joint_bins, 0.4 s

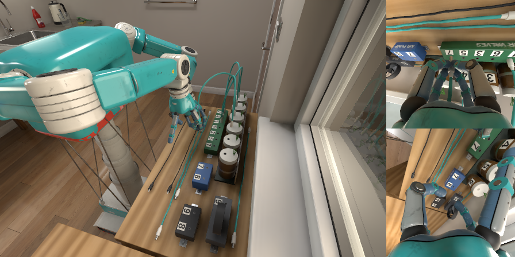R joints 100 38 -86 99 98 -77 92, 442 -59 241, 9 2 -100, 97 -21 9, 26, tips 0 -19 111, 96 0 109, 0 20 111, -96 0 109. L joints 56 39 -65 115 42 -79 32, 450 88 111, 42 -20 -88, -52 74 -42, 7, tips 0 10 122, 8 0 122, 0 -11 122, -12 0 123. Torso joints 472. Base. Camera 628 -539 672, -24 72 -66, 96 29 -4

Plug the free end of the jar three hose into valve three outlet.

114 165 114 184 84 144 124 53 128 128 128 128 128 128 128 128 128 128 128 128 136 143 131 107 152 123 101 0 128 128 128 128 128 128 128 128 128 128 128 128 128 128 128 128
